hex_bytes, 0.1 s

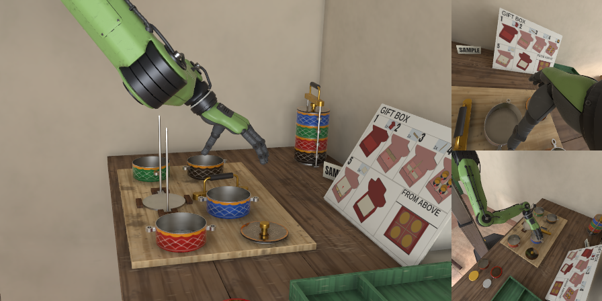R 30 352 1167, 9 98 18, 97 -4 -24, 96, tips 17 -28 116, 23 119 118, 4 120 123, -14 118 117. Base. Camera 1322, 1 28 96, 100 -2 0

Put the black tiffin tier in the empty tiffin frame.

8008008008008008000008008008008008008008008008008008008007F980085D
